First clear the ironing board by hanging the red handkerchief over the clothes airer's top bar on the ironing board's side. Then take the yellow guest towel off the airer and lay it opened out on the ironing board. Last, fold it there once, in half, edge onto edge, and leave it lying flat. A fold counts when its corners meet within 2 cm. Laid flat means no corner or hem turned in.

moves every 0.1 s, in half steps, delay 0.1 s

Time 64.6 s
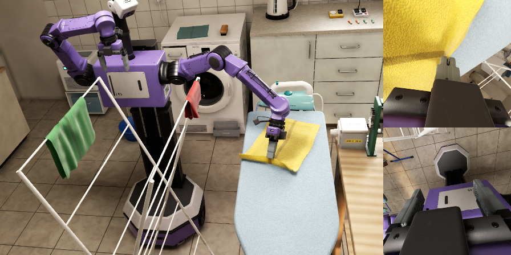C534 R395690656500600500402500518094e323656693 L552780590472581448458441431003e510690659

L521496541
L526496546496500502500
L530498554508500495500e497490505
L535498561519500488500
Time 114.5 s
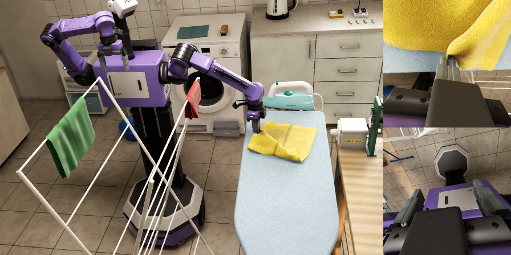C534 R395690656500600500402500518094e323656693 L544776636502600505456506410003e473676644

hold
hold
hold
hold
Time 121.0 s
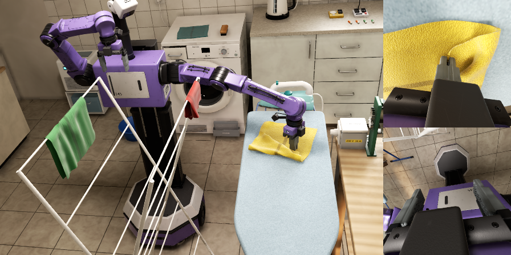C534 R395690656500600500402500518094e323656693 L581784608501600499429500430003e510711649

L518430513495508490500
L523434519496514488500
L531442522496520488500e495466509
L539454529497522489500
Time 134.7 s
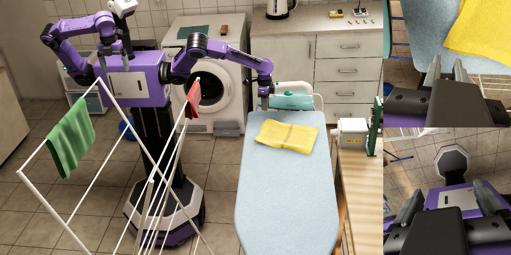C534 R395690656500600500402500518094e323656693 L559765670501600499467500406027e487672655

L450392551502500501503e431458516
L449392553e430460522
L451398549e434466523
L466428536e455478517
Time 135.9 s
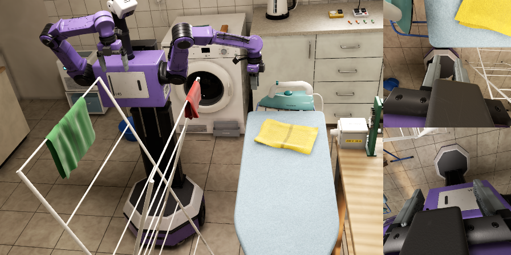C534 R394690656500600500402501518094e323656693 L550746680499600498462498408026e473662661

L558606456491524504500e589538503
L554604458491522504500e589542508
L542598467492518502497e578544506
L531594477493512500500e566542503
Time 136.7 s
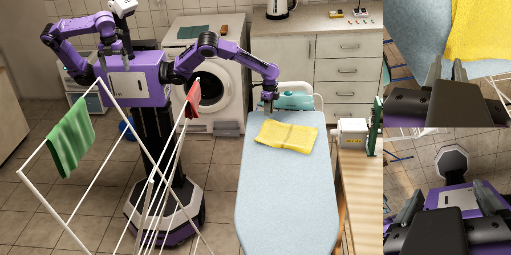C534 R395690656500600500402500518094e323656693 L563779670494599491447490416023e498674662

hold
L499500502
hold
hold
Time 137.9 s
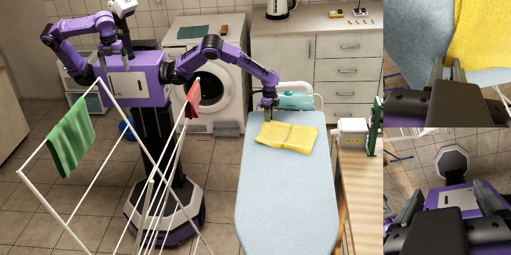C534 R395690656500600500402500518094e323656693 L563786670495599491446490416013e502678662

L503504499500498500495
hold
L502504501
hold
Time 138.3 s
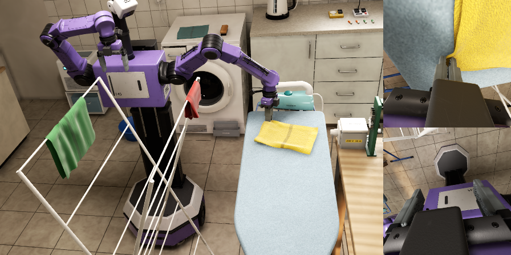C534 R395690656500600500402500518094e323656693 L563786670495599491447489416006e503678662

L499504502
hold
L498502503
hold
L499502502
L500500500
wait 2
L499500502500500500495
hold
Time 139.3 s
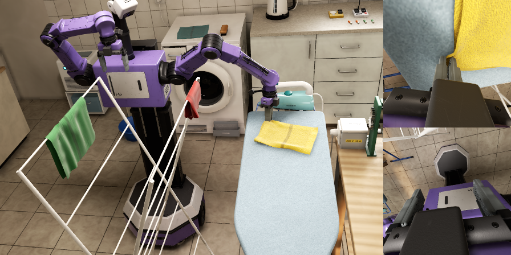C534 R395690656500600500402500518094e323656693 L563786670495599491447489416006e502678662

hold
hold
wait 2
L500490500502500501507
L500482500502502501536
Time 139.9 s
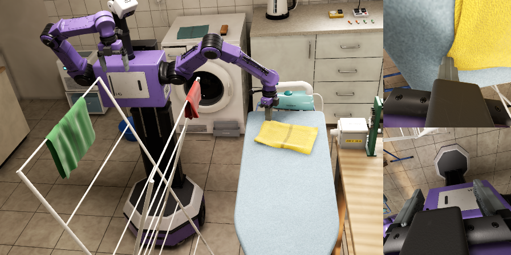C534 R395690656500600500402500518094e323656693 L563786670495599490447489416000e502677662

L498480496503504499500
L495486492504508498500
L493494489
L493498489
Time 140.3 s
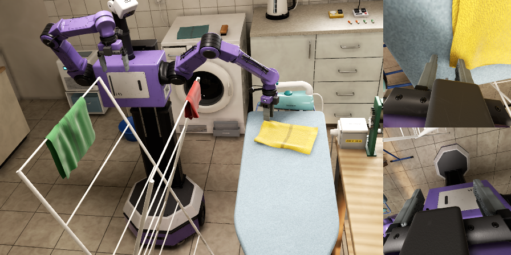C534 R395690656500600500402500518094e323656693 L563783669495600492445490417036e501676661

L495500492500502500500
hold
hold
L500492500
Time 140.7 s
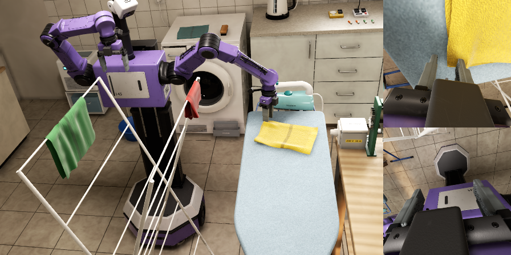C534 R395690656500600500402500518094e323656693 L562783668495600493444491418036e499676661

L499482502
L498462508e482486498
L495448516e477480500
L496456514
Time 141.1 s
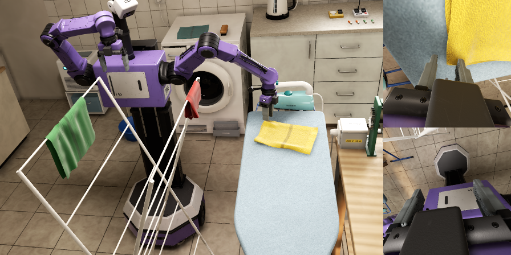C534 R395690656500600500402500518094e323656693 L562781668495600493443491418036e498675661

L496474510
hold
hold
hold
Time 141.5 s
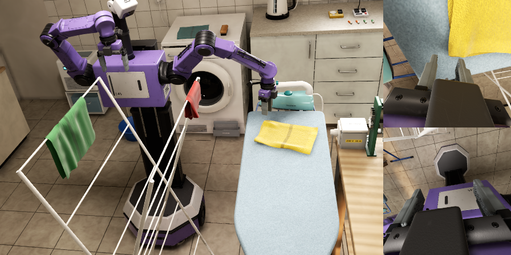C534 R395690656500600500402500518094e323656693 L561775670495600493443491418036e496673661

L487500464500496500489
L475500426501490498479
L465500394501488498500
L461500384501486498493
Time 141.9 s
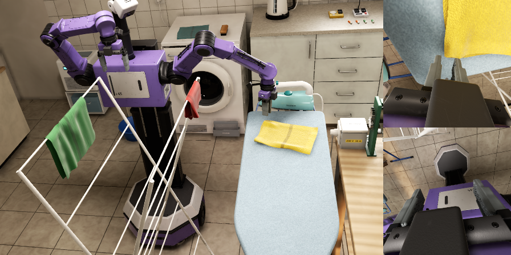C534 R395690656500600500402500518094e323656693 L560775666495600493445491417014e494672659

L461500384500486500500e452508456
L462502390500486500495
L465514401500488500500
L468530415500492500500
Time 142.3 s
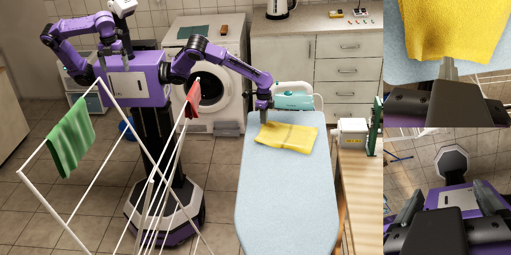C534 R395690656500600500402500518094e323656693 L553775646497600493452493412000e485673652

L473544437
L481552455
L488548474
L494540487500500500500
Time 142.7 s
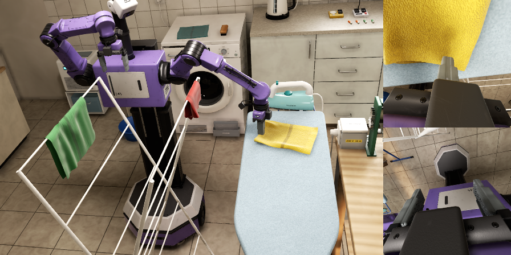C534 R395690656500600500402500518094e323656693 L549781634497600494455493411000e483677647

L496524491
L493510489
L490506482
L490508478
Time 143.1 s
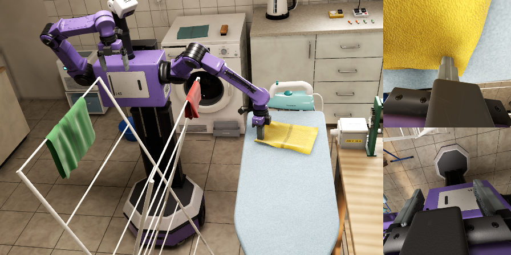C534 R395690656500600500402500518094e323656693 L548786632498600494456493411000e484679646

L493506481
L494500487e493504496
L497480493e488494500
L501456498
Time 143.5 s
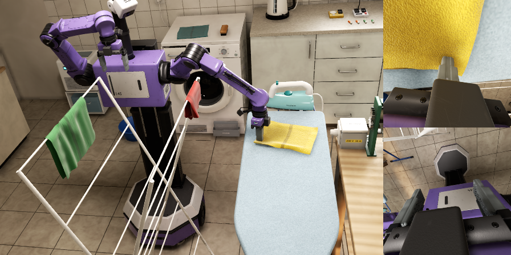C534 R395690656500600500402500518094e323656693 L546785630498600494455494411000e483679645

R501500498 L508432514
L515416533
L519412549
L522416551
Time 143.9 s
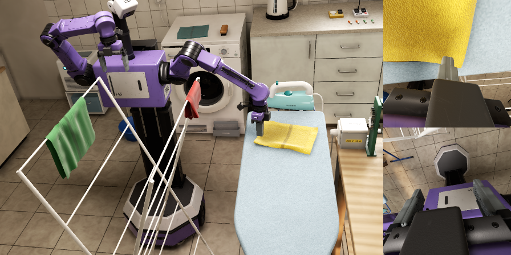C534 R395690655500600500402500519094e323656693 L547777631497600494455493411000e480675647

L517442537
L511470521
hold
hold
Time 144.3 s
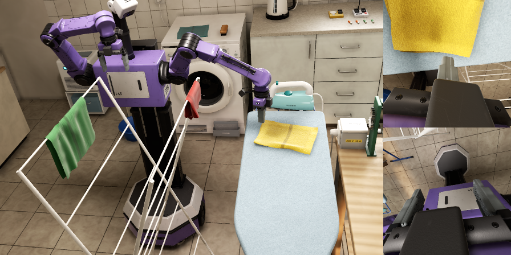C534 R395690656500600500402500518094e323656693 L550765638497600493455493411000e479670652

hold
L481480523500500500515e476488504
L462462550500500500530
L445444570
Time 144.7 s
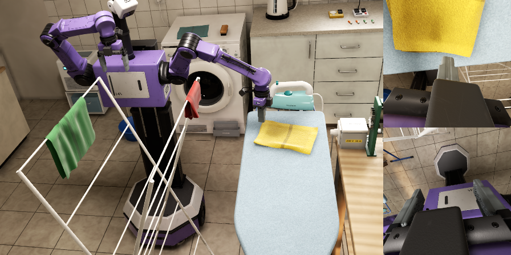C534 R395690656500600500402500518094e323656693 L550765639497600494455493411011e479670652

L439438575500500500515
L440438578
L443440578502500501515
L443442578e429472536
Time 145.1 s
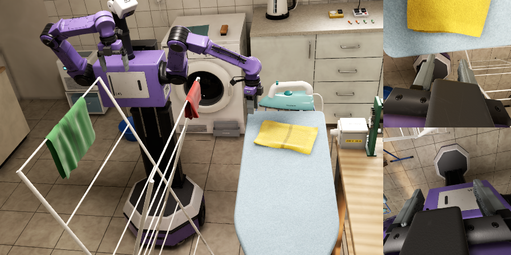C534 R395690656500600500402500518094e323656693 L541755650498600493455493411045e467662658

L446444572e430478534
L459458552e450486523
Le475492513
hold
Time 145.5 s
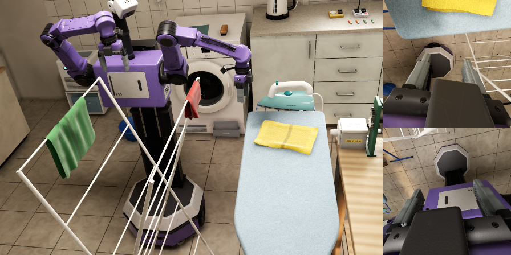C534 R395690656500600500402500518094e323656693 L531745663498600493455493411060e455658664

hold
hold
L500500500500500500500
hold
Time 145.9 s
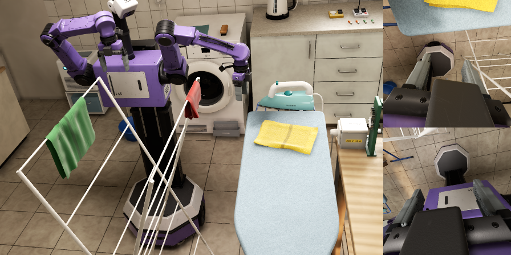C534 R395690656500600500402500518094e323656693 L531745663497600494456493411060e455658664

hold
hold
hold
hold
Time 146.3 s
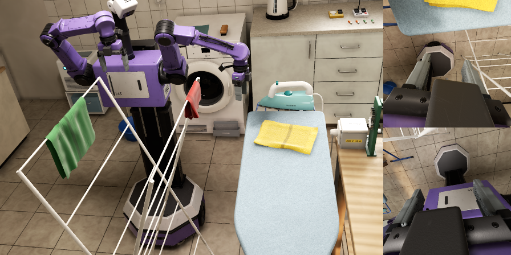C534 R395690656500600500402500518094e323656693 L531745663497600494456493411060e455658664

hold
hold
hold
hold
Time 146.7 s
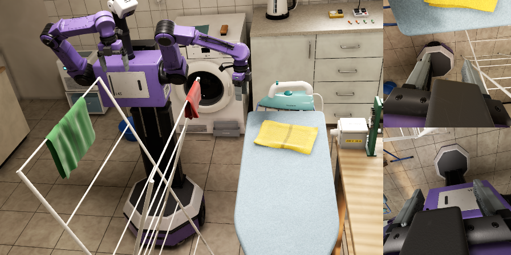C534 R395690656500600500402500518094e323656693 L531745663497600494456493411060e455658664

hold
hold
hold
hold
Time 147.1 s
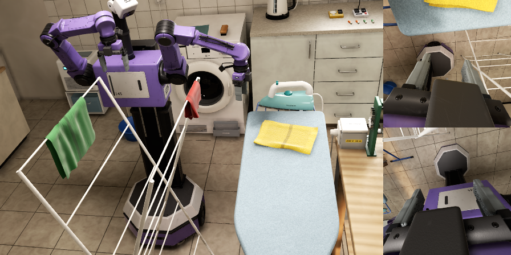C534 R395690656500600500402500518094e323656693 L531745663497600494456493411060e455658664

done
